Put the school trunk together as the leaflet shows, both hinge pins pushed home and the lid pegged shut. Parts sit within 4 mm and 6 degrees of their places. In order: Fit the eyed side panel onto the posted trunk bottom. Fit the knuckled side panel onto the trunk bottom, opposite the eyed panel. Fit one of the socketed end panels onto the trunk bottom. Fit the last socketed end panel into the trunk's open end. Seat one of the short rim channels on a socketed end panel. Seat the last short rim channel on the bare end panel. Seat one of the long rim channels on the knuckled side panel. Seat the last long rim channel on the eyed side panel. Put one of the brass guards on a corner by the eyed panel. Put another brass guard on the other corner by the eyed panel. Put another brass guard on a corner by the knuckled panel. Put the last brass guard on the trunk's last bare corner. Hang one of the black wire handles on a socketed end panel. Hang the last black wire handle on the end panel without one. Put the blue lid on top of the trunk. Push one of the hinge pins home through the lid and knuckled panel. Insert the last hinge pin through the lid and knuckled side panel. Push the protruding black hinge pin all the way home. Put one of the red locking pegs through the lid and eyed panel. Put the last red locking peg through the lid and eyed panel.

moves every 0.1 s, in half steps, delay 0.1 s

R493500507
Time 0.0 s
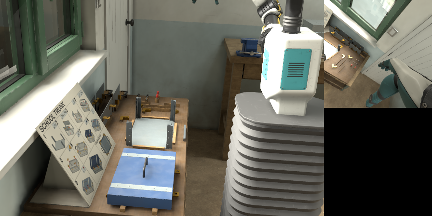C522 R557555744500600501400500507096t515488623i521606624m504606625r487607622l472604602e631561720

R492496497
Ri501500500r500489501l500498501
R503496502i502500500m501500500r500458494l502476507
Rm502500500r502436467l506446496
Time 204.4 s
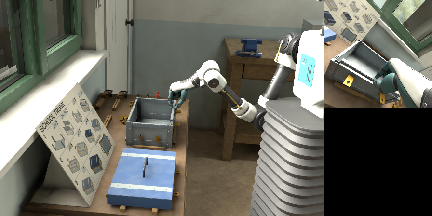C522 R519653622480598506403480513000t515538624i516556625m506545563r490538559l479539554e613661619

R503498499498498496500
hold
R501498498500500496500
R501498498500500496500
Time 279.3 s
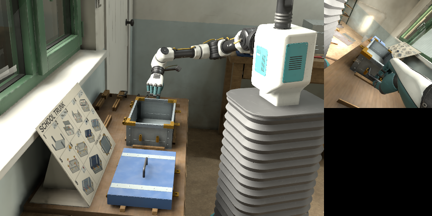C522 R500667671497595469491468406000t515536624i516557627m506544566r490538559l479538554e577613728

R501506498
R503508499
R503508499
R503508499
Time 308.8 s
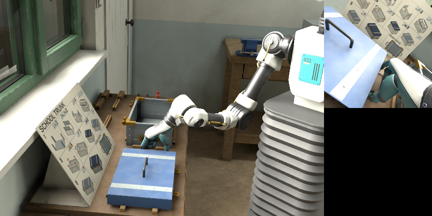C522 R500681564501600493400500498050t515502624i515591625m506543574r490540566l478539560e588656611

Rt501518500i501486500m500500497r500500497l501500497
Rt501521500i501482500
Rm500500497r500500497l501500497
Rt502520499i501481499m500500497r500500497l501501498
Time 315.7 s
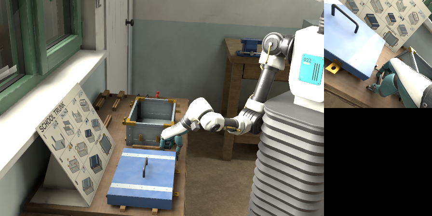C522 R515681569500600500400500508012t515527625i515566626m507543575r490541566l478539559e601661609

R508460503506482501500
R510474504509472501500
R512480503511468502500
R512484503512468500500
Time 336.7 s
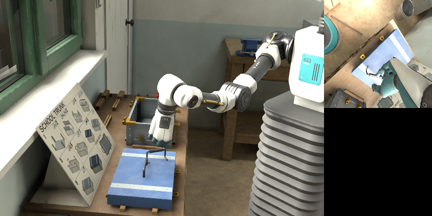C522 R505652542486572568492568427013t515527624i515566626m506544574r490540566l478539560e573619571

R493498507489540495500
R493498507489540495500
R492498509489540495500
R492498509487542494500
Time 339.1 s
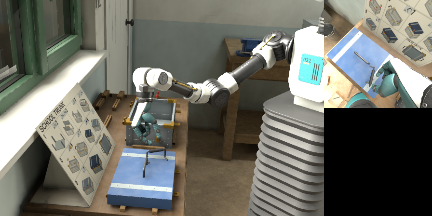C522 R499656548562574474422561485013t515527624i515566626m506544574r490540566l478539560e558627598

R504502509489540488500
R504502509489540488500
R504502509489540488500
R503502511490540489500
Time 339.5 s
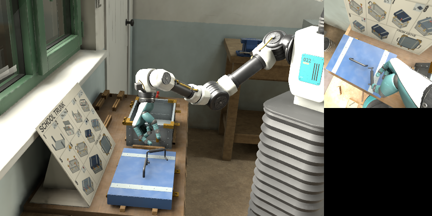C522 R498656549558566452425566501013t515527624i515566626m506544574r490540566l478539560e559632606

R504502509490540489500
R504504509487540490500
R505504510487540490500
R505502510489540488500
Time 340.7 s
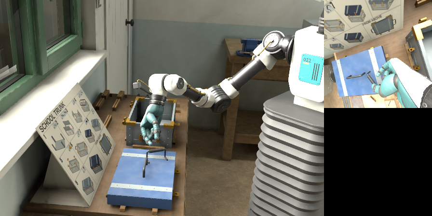C522 R498658552526547416448580529013t515527624i515566626m506544574r490540566l478539560e566644625

R504498505496514495500
R506500509491530492500
R508502510489540488500
R508502510487540487500
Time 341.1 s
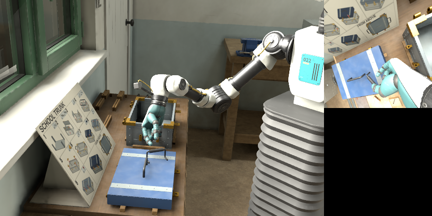C522 R498659553517544412454583532013t515527624i515566626m506544574r490540566l478539560e567645628

R508502510487540487500
R508502510487538487500
R509502508489538488500
R508502510489538488500
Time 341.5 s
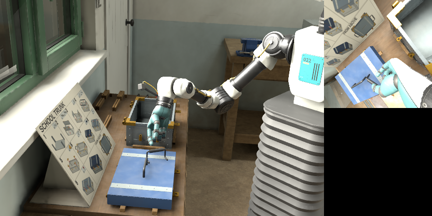C522 R498660555494535406472590535013t515527624i515566626m506544574r490540566l478539560e572648634

R509502508487534490500
R507500507489530491500
R506500506493522493500
R505498503494516494500
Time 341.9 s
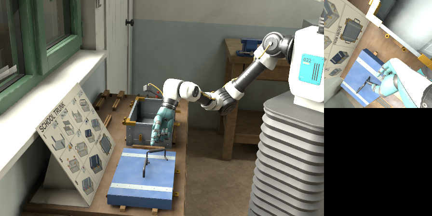C522 R499660556478529407485593533013t515527624i515566626m506544574r490540566l478539560e575650637

hold
R503496499498504499500
R503496499500502500500
hold
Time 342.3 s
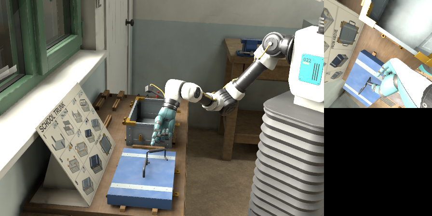C522 R499660557474528408488594532013t515527624i515566626m506544574r490540566l478539560e576651637

hold
hold
R504502482500496500500
R509508463500494500500
R513514449
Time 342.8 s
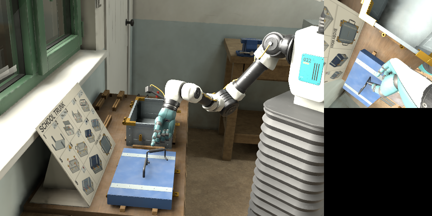C522 R499661555475528407488594532013t515527624i515566626m506544574r490540566l478539560e577651636

R516514451
R514512462
R512506472
R508502484
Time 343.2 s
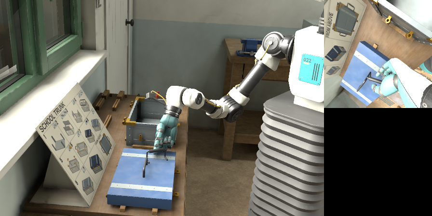C522 R501664546476528407488594532013t515527624i515566626m506544574r490540566l478539560e581654623

hold
hold
hold
R503496499499498502500t500506500i500494500
hold
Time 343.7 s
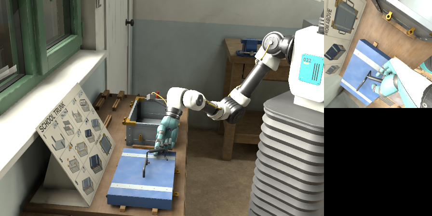C522 R502665545476528407488594532013t515527624i515566626m506544574r490540566l478539560e581655622

Ri500494500
Rt500505500i501494500
Rt500504500i501494500
Rt500504500i500499500
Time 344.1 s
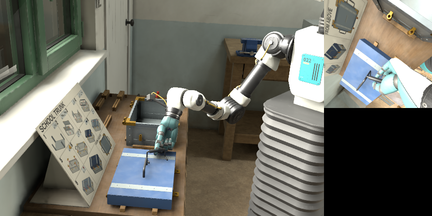C522 R502665545476528407487594531003t515534624i516559626m506544574r490540566l478539560e581655622

Rt500502499i500495498
Rt501509497i502489496m500500498r500500499l501501498
Rt501514495i503482494m500500497r500500497
Rt502517494i503482493m500500497l501500497
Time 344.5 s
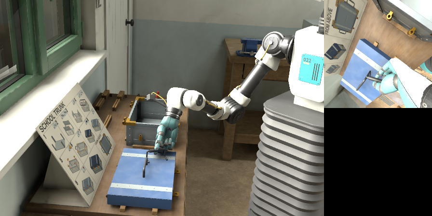C522 R502665545476528407487594531000t515535624i516557626m506544573r490540565l479539559e581655622

Rm500500497r500500497l501500497
Rt502517494m500500497r500500497
Rm500500497r500500497l500500498
Rm500500497r500500497l500500498
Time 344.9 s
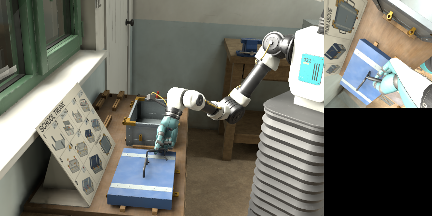C522 R502664545476528407487594531000t515535624i516556625m506544569r490540561l479539555e581655622

hold
Rm500500497r500501497l500501498
Rt501514495r500498499l501499500
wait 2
Rt502515495
hold
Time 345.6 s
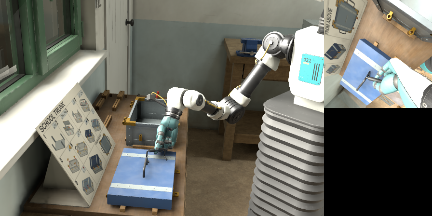C522 R502664545476528407487594531000t515535624i516556625m506544565r490538559l479538554e581655622

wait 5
R502480501
R502466501
R502460501503502502500
R503466502508504503500
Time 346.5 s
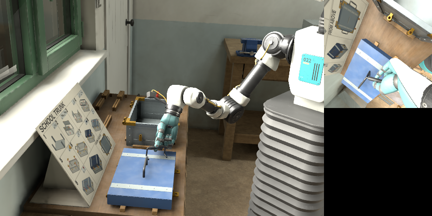C522 R502661545476528407487594531000t515535624i516556625m506544565r490538559l479538554e580654623

R501474506517508503500
R499484513524512503500
R495494523530516505500
R493500531535516505500
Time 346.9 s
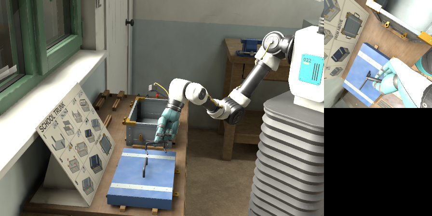C522 R501658548469540414488588546000t515535624i516556625m506544565r490538559l479538554e580653615

R493498534538516507500
R494496532538516507500
R496494528538516507500
R496494528541516507500
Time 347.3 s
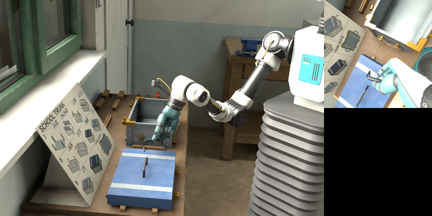C522 R499659554460556427489576564000t515535624i516556625m506544565r490538559l479538554e581652608

R495494527541516507500
R496496528541514507500
R496496526540512508500
R497498527541510507500
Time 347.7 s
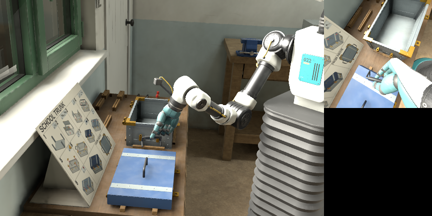C522 R497659560452571449494556583000t515535624i516556625m506544565r490538559l479538554e583650599

R496498526541510507500
R496500526539510505500
R496500526539508505500
R496502526542508505500
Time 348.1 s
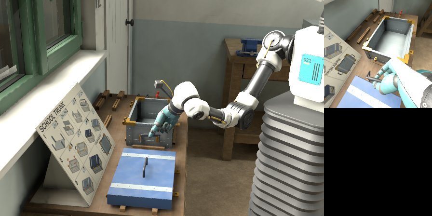C522 R496660566446579472498532595000t515535624i516556625m506544565r490538559l479538554e584648593

R497504524543508503500
R497502524541506502500
R497502524541506502500
R499504525539504501500
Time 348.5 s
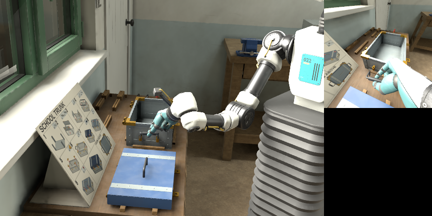C522 R495661572444583497502505600000t515535624i516556625m506544565r490538559l479538554e583646590

R498504522537504502500
R497504520531504500500
R498502515523504500500
R500500512516502501500
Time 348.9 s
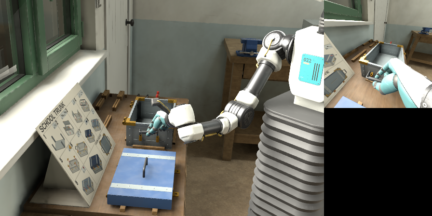C522 R494662576444581517504482598000t515535624i516556625m506544565r490538559l479538554e582645589

R503498507509502501500
R502498504504500500500
hold
hold
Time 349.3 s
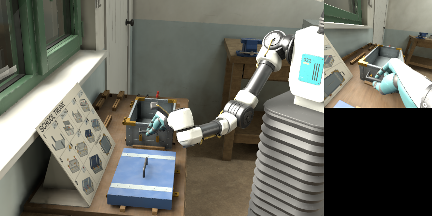C522 R493663578444580522505476597000t515535624i516556625m506544565r490538559l479538554e582644589

hold
R504500498504504500500
R503504495506508501500
R503506495508510503500
R502504497506508501500
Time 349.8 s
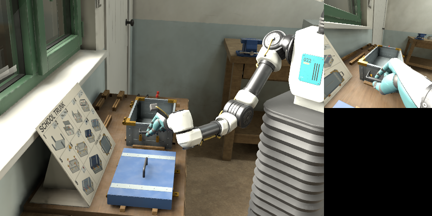C522 R493664578445579525507474596000t515535624i516556625m506544565r490538559l479538554e581643588

R504502498504506500500
hold
hold
hold
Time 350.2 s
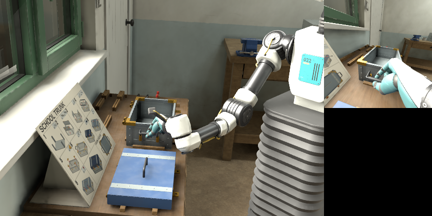C522 R493665577446578530512471595000t515535624i516556625m506544565r490538559l479538554e580641586

hold
R503498499
R503502499
hold
R503500502
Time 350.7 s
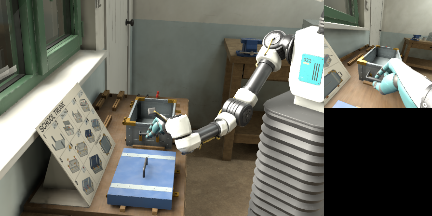C522 R493665577446578530512471595000t515535624i516556625m506544565r490538559l479538554e580641586

hold
R504498505
R504498505
R503500507
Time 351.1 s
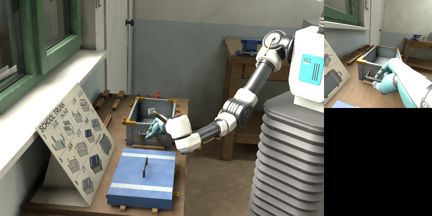C522 R494666578446578530511471595000t515535624i516556625m506544565r490538559l479538554e580642586

hold
R503498499
R502498497
R502498497499500502500
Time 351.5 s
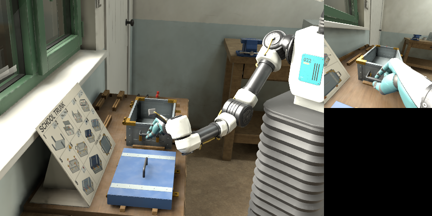C522 R494667578446578530511471595000t515535624i516556625m506544565r490538559l479538554e580642587

R503498499
hold
hold
hold
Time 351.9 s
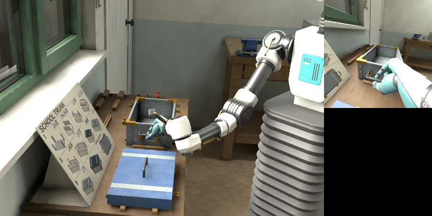C522 R494667578445578530512472595000t515535624i516555625m506544565r490538559l479538554e580642587

R503498499
R502502501
R502506501
R502506501
R503506499
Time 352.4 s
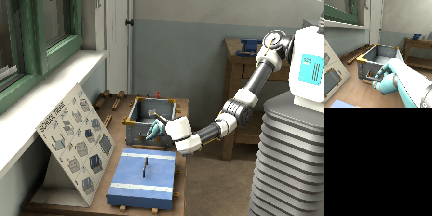C522 R494668578445578530512472595000t515535624i516555625m506544565r490538559l479538554e580642587

R503506499
R503506499
R503508499
R503508499
